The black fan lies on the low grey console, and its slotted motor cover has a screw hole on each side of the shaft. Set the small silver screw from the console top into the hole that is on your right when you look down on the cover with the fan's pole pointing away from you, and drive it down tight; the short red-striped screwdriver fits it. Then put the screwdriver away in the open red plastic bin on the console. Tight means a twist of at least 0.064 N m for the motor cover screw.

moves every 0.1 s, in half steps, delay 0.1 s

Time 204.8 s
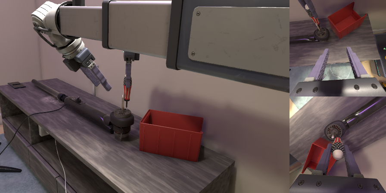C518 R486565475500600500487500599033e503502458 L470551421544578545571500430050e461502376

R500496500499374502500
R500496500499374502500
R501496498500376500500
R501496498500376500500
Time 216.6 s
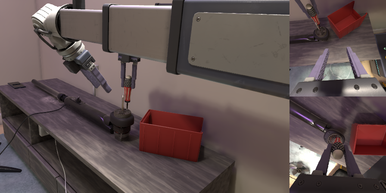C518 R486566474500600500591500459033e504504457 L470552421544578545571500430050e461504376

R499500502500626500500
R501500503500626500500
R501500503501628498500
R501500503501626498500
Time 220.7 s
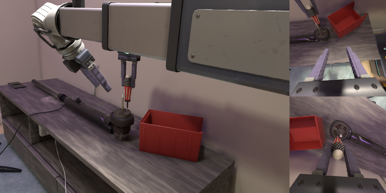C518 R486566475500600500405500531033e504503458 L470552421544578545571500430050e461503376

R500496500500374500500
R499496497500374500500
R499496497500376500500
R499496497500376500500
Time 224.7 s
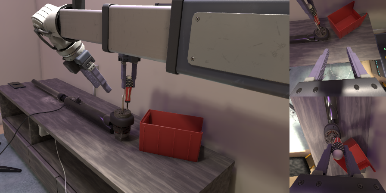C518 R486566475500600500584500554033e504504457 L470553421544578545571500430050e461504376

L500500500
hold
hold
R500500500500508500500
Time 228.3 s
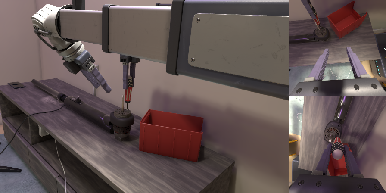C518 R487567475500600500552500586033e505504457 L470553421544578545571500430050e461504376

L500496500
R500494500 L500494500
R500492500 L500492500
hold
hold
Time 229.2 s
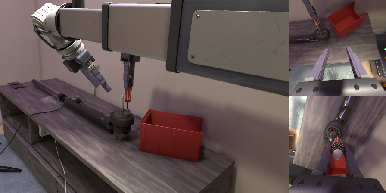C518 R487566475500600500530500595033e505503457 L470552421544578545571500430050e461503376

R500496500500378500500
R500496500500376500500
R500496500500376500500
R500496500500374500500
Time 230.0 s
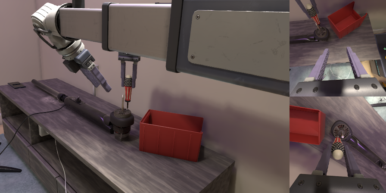C518 R486566475500600500400500509033e504503458 L470552421544578545571500430050e461503376

R500496500500376500500
R501496498498374499500
R499496497498376499500
R499496497500376500500
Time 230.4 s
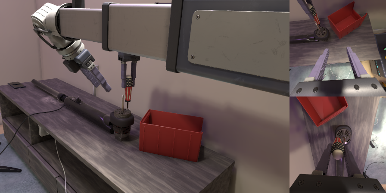C518 R486566475500600500431500428033e504503458 L470552421544578545571500430050e461503376

R501496498500376500500
R501496498500376500500
R501496498499376502500
R501496496499376502500
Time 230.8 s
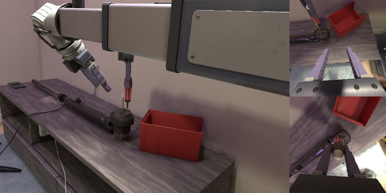C518 R486566475501600500513500401033e503503458 L470552421544578545571500430050e461503376

R503496497500376500500
R503496499500376500500
R503496499500376500500
R503496499499376502500
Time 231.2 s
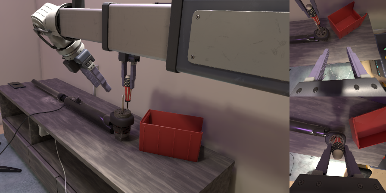C518 R486566475501600500586499449033e504503457 L470552421544578545571500430050e461503376

R503496499499376502500
R502496501500376500500
R502496501500384500500
R501496498500424500500
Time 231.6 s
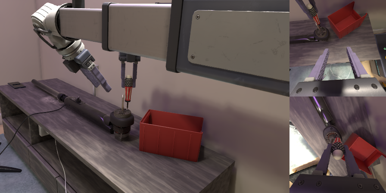C518 R486566475501600500594500534033e504503457 L470552421544578545571500430050e461503376

R501496498500470500500
hold
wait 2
R502500501 L503500499
R502504501 L503504499
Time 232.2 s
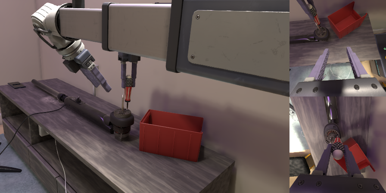C518 R486566474501600500584499554033e504503457 L470552421544578545571500430050e461503376

hold
L500502500
R500502500
hold
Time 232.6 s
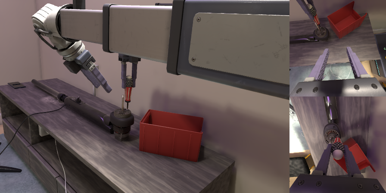C518 R487566474500600500584500554033e504504457 L471552421544578545571500430050e461504376

hold
R498502499500550500500
R498502499500600500500
R497502501500622500500
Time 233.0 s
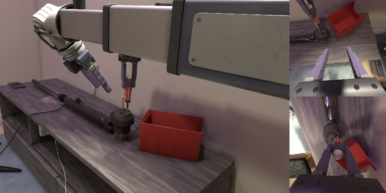C518 R487566474500600500590499544033e504504457 L471552421544578545571500430050e461504376

R497502501500624500500
R499502504500626500500
R499502504500628500500
R499502504500626500500
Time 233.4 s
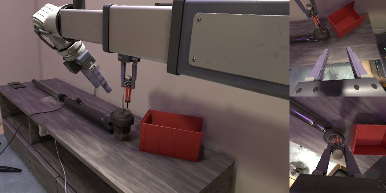C518 R486566474500600500591500458033e504504457 L471552421544578545571500430050e461504376

R499502504501626498500
R500502504501626498500
R500502504503628499500
R502502505503626499500
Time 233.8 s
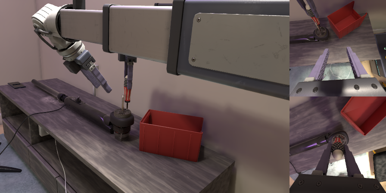C518 R486566474500600499535499406033e504504458 L471552421544578545571500430050e461504376

R502502505501626498500
R502502505501626498500
R503502503501624498500
R503502503501626496500
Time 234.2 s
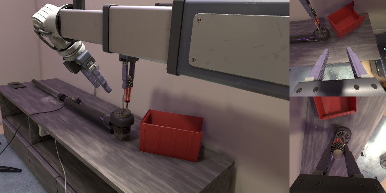C518 R486566475499600500440499420033e504504458 L471552421544578545571500430050e461504376

R505502504499626497500
R506502502499628497500
R506502502499628497500
R504502500500624496500
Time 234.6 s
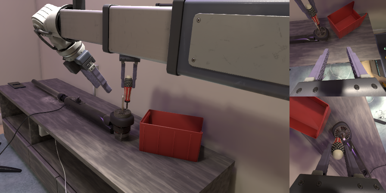C518 R486566475499600500400499498033e505504458 L471553421544578545571500430050e461504376

R504502500500626496500
R503500499499626497500
R503500499499626497500
R503500499499626497500
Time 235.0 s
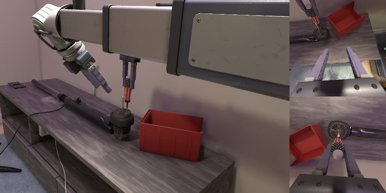C518 R486566475499600501428499569033e505504458 L471553421544578545571500430050e461504376

R503500499499626497500
R501500498498626499500
R501500498498618499500
R501500498499578497500
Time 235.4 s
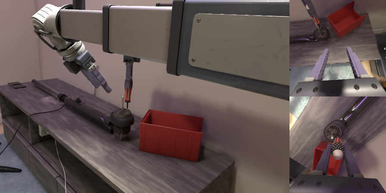C518 R487566475499600501508500600033e505504457 L471553421544578545571500430050e461504376

hold
hold
hold
L499498502
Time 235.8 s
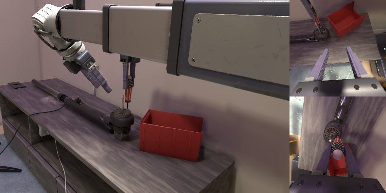C518 R487566475500600501551499586033e504504457 L471553421544578545571500430050e461504376

R502494501 L499494502
R502492501 L499492502
L500492500
hold
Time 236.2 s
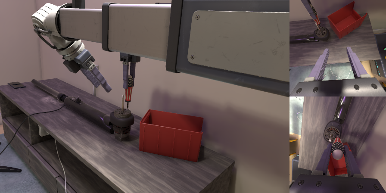C518 R487566475501600500551500586033e504503457 L470552421544578545571500430050e461503376

hold
R501496498500492500500
R500496500499452502500
R500496500499406502500
R502496501500382500500
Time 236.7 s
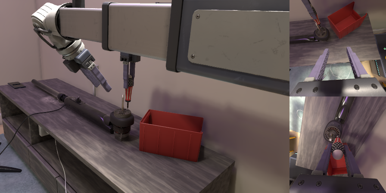C518 R487566475500600500539500592033e504503457 L470552421544578545571500430050e461503376

R502496501500376500500
R500498500500374500500
R500498500500376500500
R500498500500376500500
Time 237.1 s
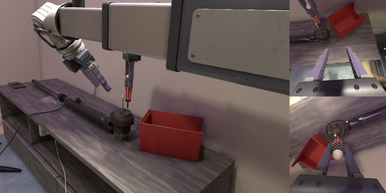C518 R487566475500600500465500594033e505503458 L470552421544578545571500430050e461503376

R499498502500376500500
R499498502500376500500
R498498499500376500500
R498498499498378499500
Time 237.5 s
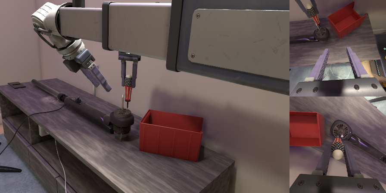C518 R486566475500600500402500520033e504503458 L470552421544578545571500430050e461503376

R498498499498376499500
R498498499500374500500
R499498497499374502500
R499498497500376500500
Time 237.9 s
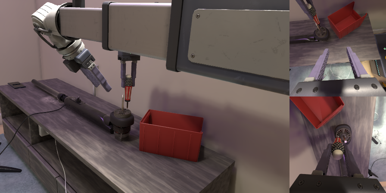C518 R486566475500600500423500436033e504503458 L470552421544578545571500430050e461503376

R501498498500376500500
R499498497500374500500
R501498498500376500500
R501498498500376500500
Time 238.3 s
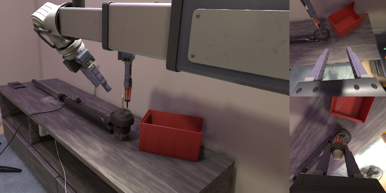C518 R486566475500600500490500400033e503503458 L470552421544578545571500430050e461503376

R501498496499378502500
R501498496499376502500
R501498498500376500500
R501498498500376500500
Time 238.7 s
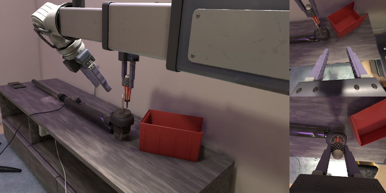C518 R486566475500600500572500430033e504503457 L470552421544578545571500430050e461503376

R501498498500376500500
R503498499499376502500
R503498499499384502500
R503498499500424500500
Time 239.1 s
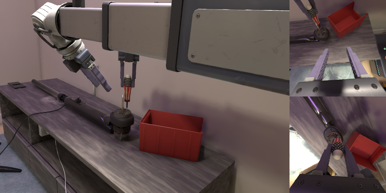C518 R486566474500600500597500523033e504503457 L470552421544578545571500430050e461503376

R503498499500470500500
hold
R500498500500500500500
hold
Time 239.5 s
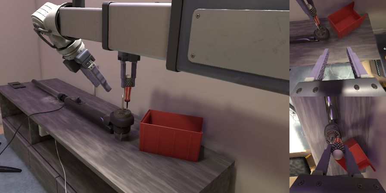C518 R486566474500600500584500554033e504503457 L470552421544578545571500430050e461503376

R501500498 L501500498
R501504498 L501504498
R501508498 L501508498
hold
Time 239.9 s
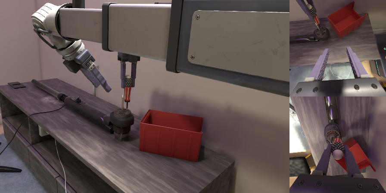C518 R486566474500600500584500554033e504503457 L470552421544578545571500430050e461503376

hold
R500500500 L499500502
hold
hold
hold
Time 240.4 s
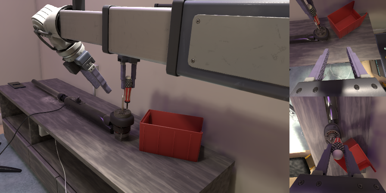C518 R486567474500600500584499554033e504504457 L470553421544578545571500430050e461504376

R500500500500546500500
R498500499500592500500
R498500499500614500500
R497500501500614500500
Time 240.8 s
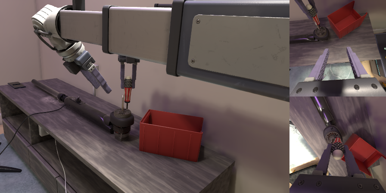C518 R486567474500600500599499516033e504504457 L470553421544578545571500430050e461504376

R499500502499616502500
R499500502499616502500
R499500502500616500500
R499500502500618500500
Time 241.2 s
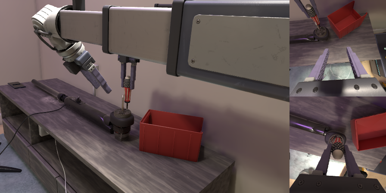C518 R486567474500600500579500439033e504504457 L470553421544578545571500430050e461504376

R499500502500616500500
R499500502500616500500
R499500502500616500500
R501500503500616500500
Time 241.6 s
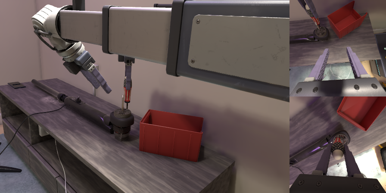C518 R486567475501600500508500400033e503504457 L470553421544578545571500430050e461504376

R501500503499616502500
R502500501499616502500
R502500501500616500500
R500500500500616500500
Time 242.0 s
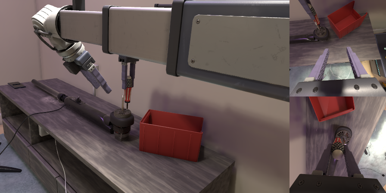C518 R486567475500600500440500420033e504504458 L470553421544578545571500430050e461504376

R502500501500616500500
R502500501500616500500
R502500501500616500500
R501500498500616500500
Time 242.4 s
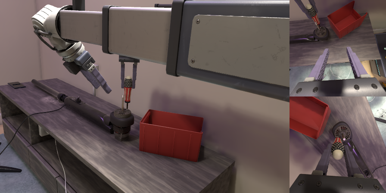C518 R486567475500600500400500499033e504504458 L470553421544578545571500430050e461504376

R501500498500618500500
R501500498500616500500
R501500498500616500500
R501500498500608500500
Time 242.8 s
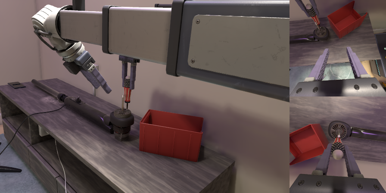C518 R486567475500600500432500574033e504504457 L470553421544578545571500430050e461504376

R501500498500570500500
R500500500500528500500
hold
hold
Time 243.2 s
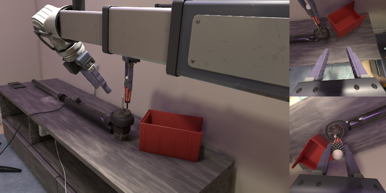C518 R486567475500600500467500594033e504504457 L470553421544578545571500430050e461504376

R500498500 L500498500
R500492500e502492501 L500490500e501492498
R500480500e501482503 L500480500e501482498
R503474499e501476503 L503474499e502476501
R503480499e502484501 L503480499e502484501
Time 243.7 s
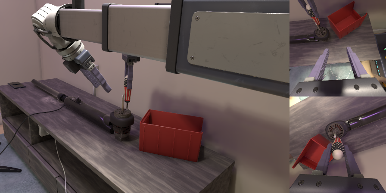C518 R486566475500600500467500595033e504503457 L470552421544578545571500430050e461503376

hold
L500498500
hold
hold
R528498500500514504500
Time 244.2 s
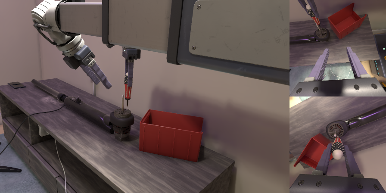C518 R486563475500600500467500595033e504501457 L470550421544578545571500430050e461501376

R558496499504530512500
R580494488506542524500
R586490473509546533500
R587484463509548538500
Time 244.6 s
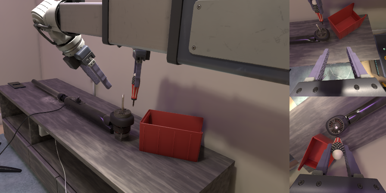C518 R496563474492600503485496599033e518501454 L470550421544578545571500430050e461501376

R586476460508546540500
R583468463506542545500
R578458464505538549500
R571452467505534547500
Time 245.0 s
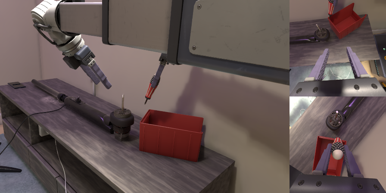C518 R514559466466593515520491598033e550501437 L470549421544578545571500430050e461501376

R560452472505528543500
R549458478503522536500
R538466485503518527500
R521480491501510513500
